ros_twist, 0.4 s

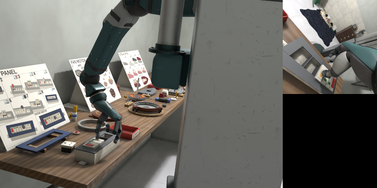R 293 363 68, -23 9 -97, -24 -97 -3, 36, tips 10 12 124, 15 82 125, 6 44 74. Base. Camera -842 162 504, 97 8 -22, 10 -99 10

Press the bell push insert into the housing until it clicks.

twist: {linear: {x: 0.010, y: 0.001, z: 0.040}, angular: {x: 0.02, y: 0.00, z: -0.02}}
gripper: {position: 0.034}
thumb: {thumb_x: 0.012, thumb_y: 0.001, thumb_z: 0.000}
index: {index_x: 0.000, index_y: 0.000, index_z: 0.000}
middle: {middle_x: 0.000, middle_y: 0.000, middle_z: 0.000}
cmd_vel: {linear: {x: 0.000, y: 0.000}, angular: {z: 0.000}}
